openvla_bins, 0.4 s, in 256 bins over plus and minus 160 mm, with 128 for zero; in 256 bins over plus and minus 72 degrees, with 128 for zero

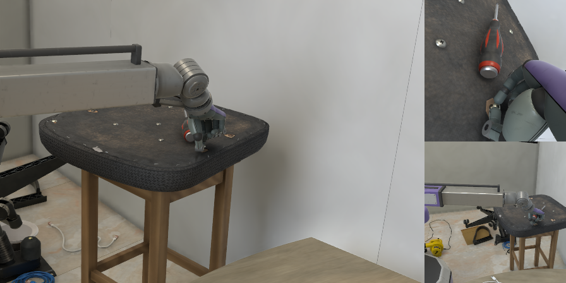R -21 20 1608, 8 94 32, 23 -33 92, 0, tips 17 37 103, 19 58 103, 6 35 84, -8 31 76, -18 32 68. Camera 783, 7 -93 -35

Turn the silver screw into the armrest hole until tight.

125 129 128 132 198 167 0 128 128 128 128 127 128 128 128 126 128 127 126 128 128 126
